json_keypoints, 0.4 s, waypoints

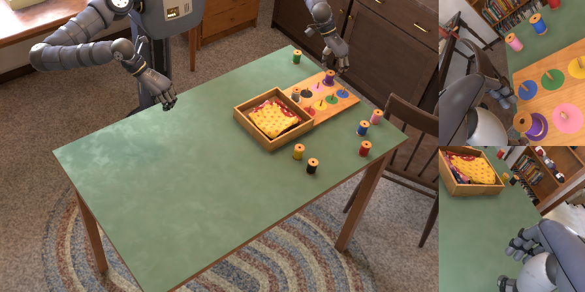R 472 -274 173, 7 5 -100, 81 57 9, 29, tips 15 25 124, 21 69 125, 4 69 125, -13 70 121, -27 72 110. L 582 415 91, 0 0 -100, -97 -25 0, 52, tips 15 -13 124, 24 -80 126, 6 -80 125, -10 -40 66, -22 -39 59. Base. Camera 1520 -838 1310, -52 40 -75, 57 82 4
{"right": {"points": [463.2, -279.9, 292.3, 452.0, -288.3, 170.6, 492.2, -259.9, 175.0], "thumb": [15.1, 24.6, 124.1], "index": [21.1, 69.0, 125.4], "middle": [3.8, 69.1, 124.9], "ring": [-12.8, 69.6, 121.3], "little": [-27.3, 72.0, 109.5]}, "left": {"points": [581.1, 414.9, 210.8, 546.9, 406.0, 90.6, 616.4, 423.9, 91.0], "thumb": [15.1, -13.5, 124.2], "index": [24.2, -80.1, 125.7], "middle": [6.5, -80.3, 125.5], "ring": [-9.9, -40.2, 65.8], "little": [-21.6, -39.3, 59.4]}, "base": [0.0, 0.0, 0.000]}

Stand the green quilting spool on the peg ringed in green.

{"right": {"points": [462.8, -280.3, 292.4, 451.8, -288.5, 170.7, 491.9, -260.2, 175.1], "thumb": [15.3, 24.5, 124.1], "index": [21.1, 69.5, 124.6], "little": [-27.3, 72.1, 109.5]}, "left": {"points": [541.5, 411.5, 242.3, 507.1, 402.0, 122.3, 576.2, 421.4, 122.4], "thumb": [15.2, -13.6, 124.2], "index": [24.2, -80.3, 125.7], "middle": [6.4, -80.3, 125.5], "ring": [-10.0, -40.2, 65.4], "little": [-21.4, -39.4, 58.9]}, "base": [0.1, 0.0, 0.000]}
